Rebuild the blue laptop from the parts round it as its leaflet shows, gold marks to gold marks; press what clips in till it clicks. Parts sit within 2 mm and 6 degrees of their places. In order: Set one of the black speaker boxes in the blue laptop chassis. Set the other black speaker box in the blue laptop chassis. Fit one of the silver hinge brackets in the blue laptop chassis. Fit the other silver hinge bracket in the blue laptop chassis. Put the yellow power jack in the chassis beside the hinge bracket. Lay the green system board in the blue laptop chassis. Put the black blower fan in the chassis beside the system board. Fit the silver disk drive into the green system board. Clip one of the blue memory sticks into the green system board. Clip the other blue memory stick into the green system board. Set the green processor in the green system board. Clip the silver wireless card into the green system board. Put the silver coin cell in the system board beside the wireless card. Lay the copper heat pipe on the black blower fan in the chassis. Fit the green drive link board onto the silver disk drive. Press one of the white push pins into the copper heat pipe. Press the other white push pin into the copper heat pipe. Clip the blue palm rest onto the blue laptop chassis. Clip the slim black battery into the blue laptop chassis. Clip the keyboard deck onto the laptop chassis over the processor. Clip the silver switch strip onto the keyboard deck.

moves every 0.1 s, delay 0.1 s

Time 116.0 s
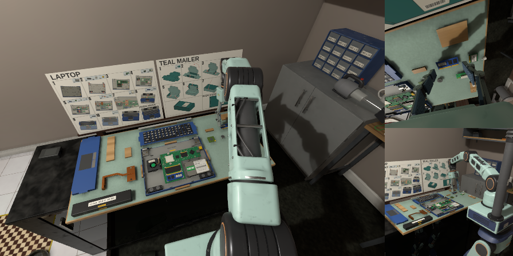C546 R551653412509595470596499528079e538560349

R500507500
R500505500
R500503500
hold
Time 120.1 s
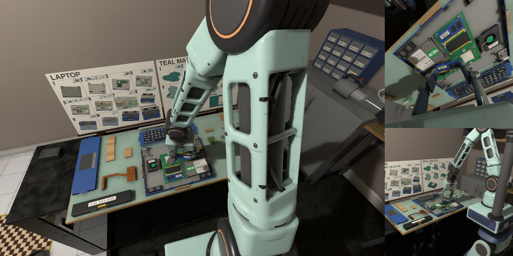C546 R494649356500595530400501499066e523506301

R477505478499484501500
R483507484499492500500
R491510490500497500500
R496509495500499500500
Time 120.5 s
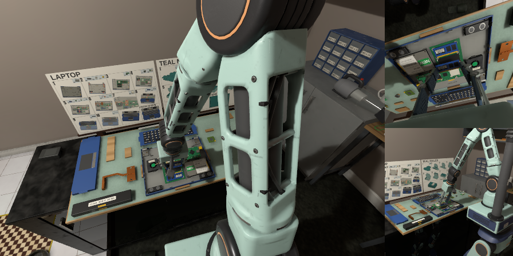C546 R485650347492595529404500473066e520505300

R499505498
R500502500
R500501500
hold
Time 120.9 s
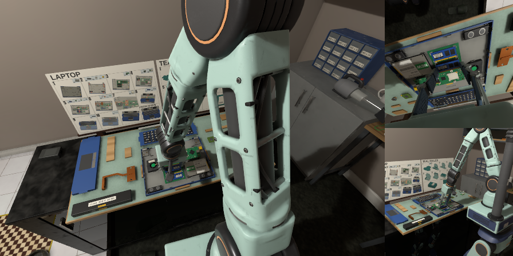C546 R484653346492595529404500472066e516506301

hold
hold
hold
R503502501504500499500e495501500
R503504502507500498500e490503499
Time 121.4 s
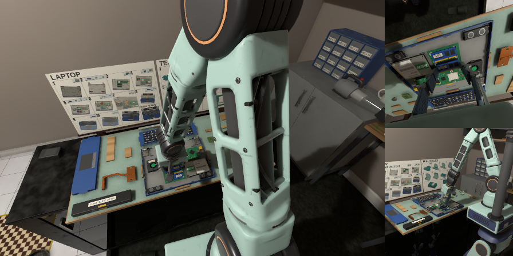C546 R484653346492595530404501472066e516507301

R500504501507500499500e493504503
R499504500506500500500
R499502500504500500500
R500502499
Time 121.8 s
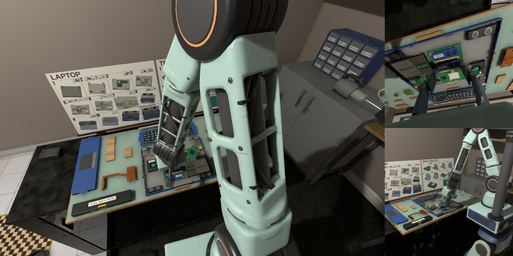C546 R484655346493592539404505472066e514508302

hold
R500500500
R499500499
hold
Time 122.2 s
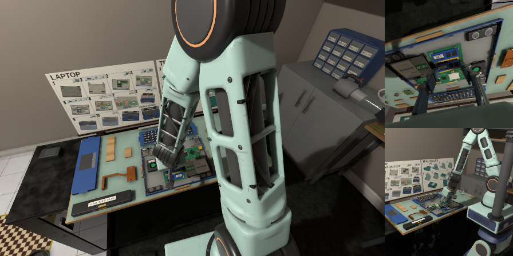C546 R484655346493592540404505472066e514508303

R500501499497500500500
R501502500494500501500
R501503501493500501500
R500502502493500501500
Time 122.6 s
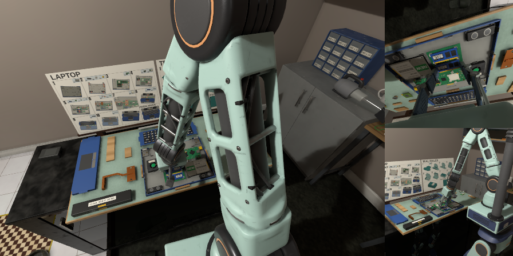C546 R485656346493594534404503472066e513508302

R499501502496500501500
hold
R499503501
R500506501
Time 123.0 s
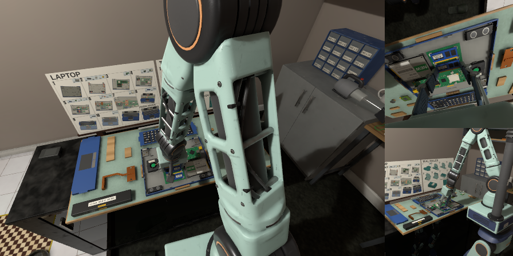C546 R484656346492595530404500472066e512508301

R500508500
R500510501
R500512501
R499513501
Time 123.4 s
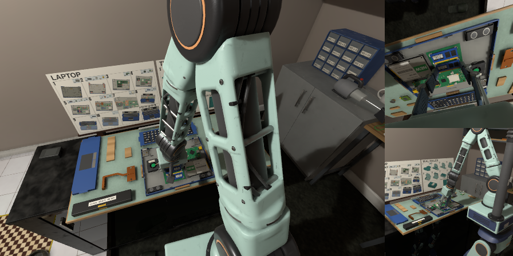C546 R484656347491595531404500472066e512508303

R499513501
hold
hold
R500507501
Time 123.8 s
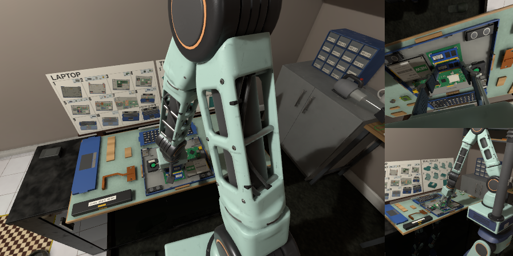C546 R484656347491595531404500472066e512508304

R500502501498500499510
R500500501499500500507
hold
hold
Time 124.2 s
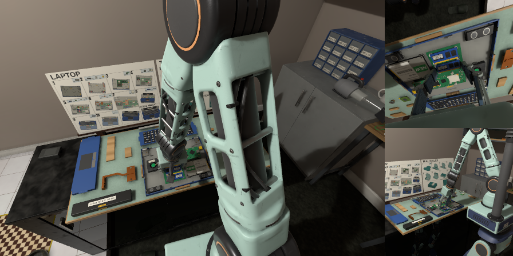C546 R485656346492595530404500472074e512508301

hold
hold
hold
R500496500
R501491502e496495487
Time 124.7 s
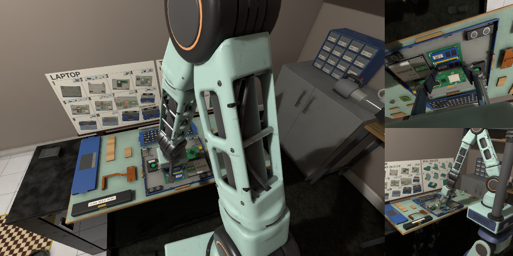C546 R484656346491595530404500472074e512508302

R507486508500503500500e511493491
R514484516500508500473
R523488521499517500500
R527494525499526500500
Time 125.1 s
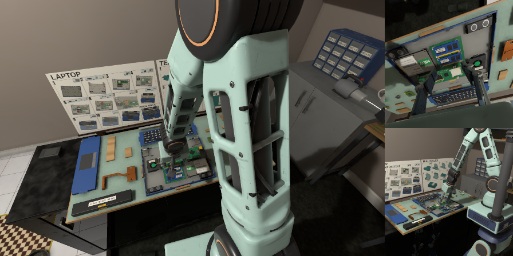C546 R488651350493595530403500477073e517505299

R527498526499531500500
R527500525499532500500
R528500525499532500500
R527500526499532500500
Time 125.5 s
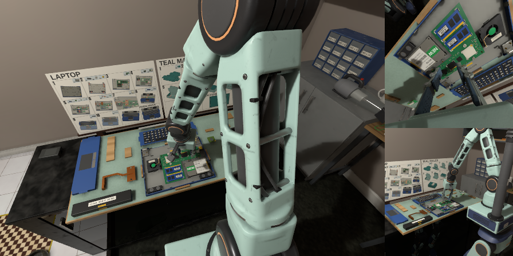C546 R499649360506596528402500520047e521507303

R527500526499533500500
R526500525499533500500
R527500524500532500500
R526500524500531500500
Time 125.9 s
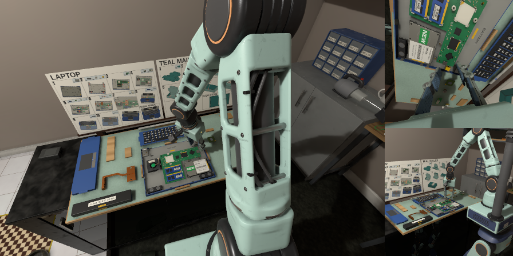C546 R511649371518596520424500564047e522511311

R526500524500530500500
R525501524500528500500
R524501523500522500500
R521502520500514500500
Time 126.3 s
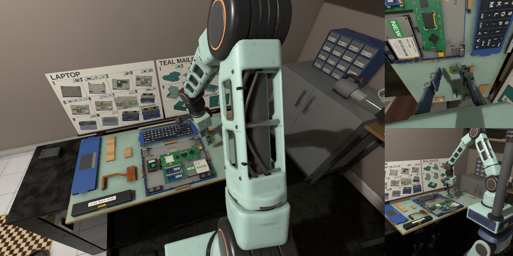C546 R522649382524596510460500591047e524517319

R515504514501506500500
R509505508
R503504503
R501503501500500500500
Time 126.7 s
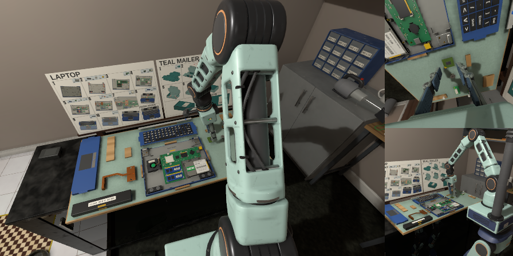C546 R529651388525596507472500596047e526520324

R500502500
hold
hold
hold
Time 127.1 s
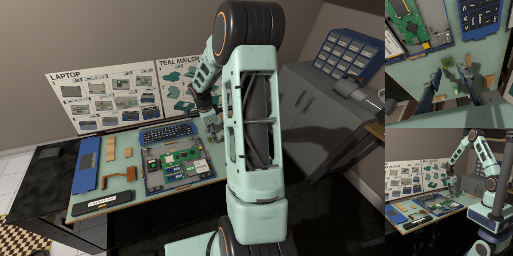C546 R529652388525597507472500596047e526521324

hold
R500504500
R500508500
R500510500
R500509499
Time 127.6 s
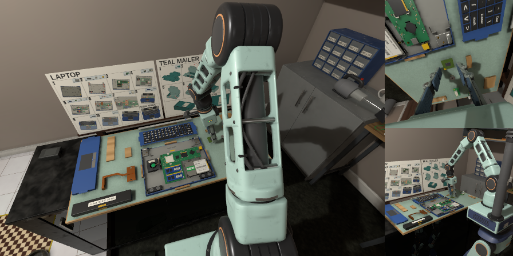C546 R529654388525596507472500596047e526522325

R500507499
R500505500
hold
R500501500
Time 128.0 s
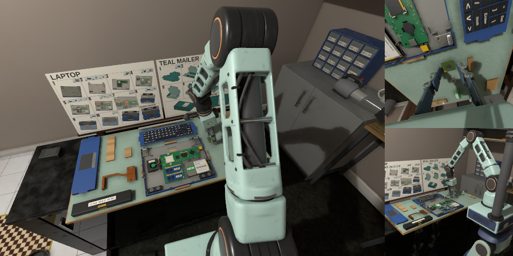C546 R529657388525596507472500596047e525523327

hold
hold
R500500500500500500480
hold
hold
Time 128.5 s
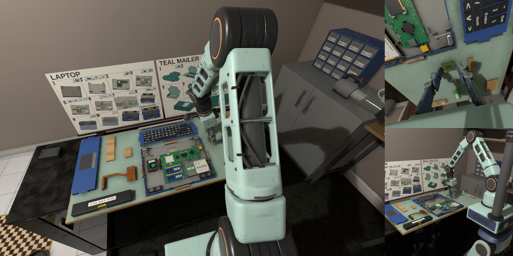C546 R529657388525596507472500596040e525523327

hold
hold
hold
R500498500500500500490
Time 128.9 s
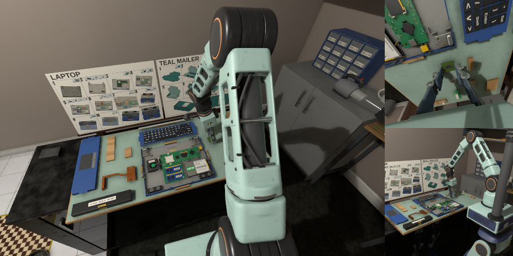C546 R529657388525596507472500596034e525523327

R499493500
R495488497500501500500
R488483493500504500500
R479483488500512500500
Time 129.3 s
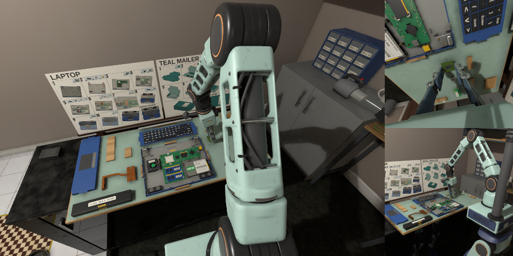C546 R528653387525597507473500596034e525522325

R472487484500523500500
R469493482500530500500
R470497482499531500500
R470499481499532500500
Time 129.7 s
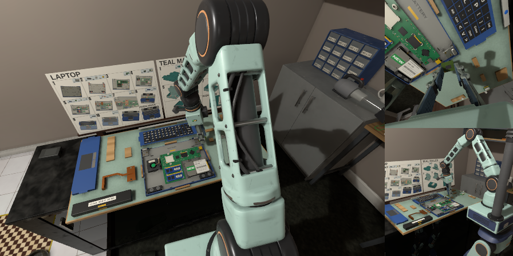C546 R516648380526596499508499600034e519519321

R470500482500532500500
R470501482500532500500
R470501482499532501500
R470500482500532501500
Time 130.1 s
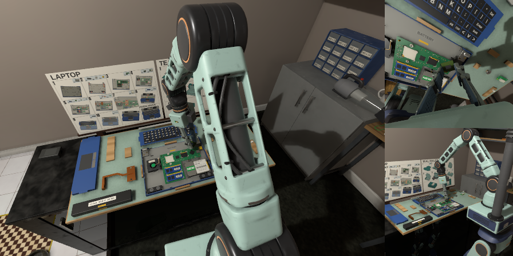C546 R503648372523596486553499585034e512521321

R470499482500532500500
R470500482500531500500
R470501483500530501500
R472503483499526501500
